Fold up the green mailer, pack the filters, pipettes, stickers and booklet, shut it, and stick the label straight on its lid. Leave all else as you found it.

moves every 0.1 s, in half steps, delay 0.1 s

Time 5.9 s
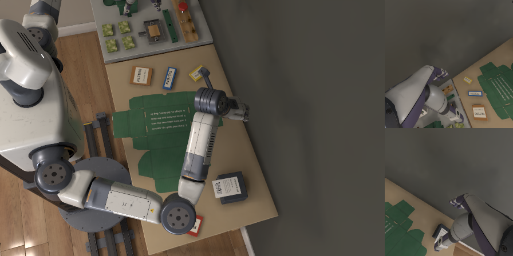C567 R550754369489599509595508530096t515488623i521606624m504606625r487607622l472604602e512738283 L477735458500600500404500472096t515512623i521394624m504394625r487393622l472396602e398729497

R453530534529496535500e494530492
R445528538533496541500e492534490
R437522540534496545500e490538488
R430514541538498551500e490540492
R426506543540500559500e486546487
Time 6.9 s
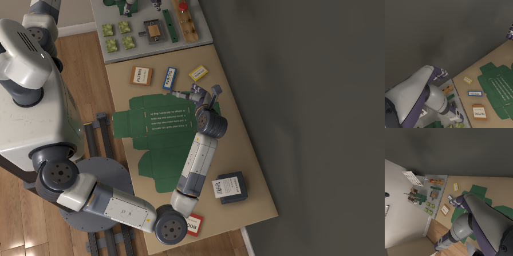C567 R513753392422515561556561556096t515488623i521606624m504606625r487607622l472604602e504762278 L477735458500600500404500472096t515512623i521394624m504394625r487393622l472396602e398729497

R473450521542514598500e468562493
R495452514540518604500e462564493
R518460507538520611500e458568494
R540478499534520617500e454568494
R558504494528520621500e450566496
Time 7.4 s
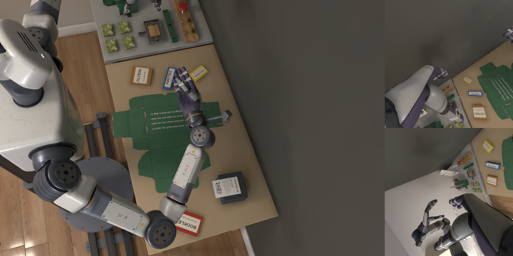C567 R515739395463430561503565576096t515488623i521606624m504606625r487607622l472604602e494778276 L477735458500600500404500472096t515512623i521394624m504394625r487393622l472396602e398729497

R570534491521520625500e444564496
R577568487517518627500e440562496
R573600485513516629500e438558494
R557630484507514626500e436554492
R535652485503512624500e434548492
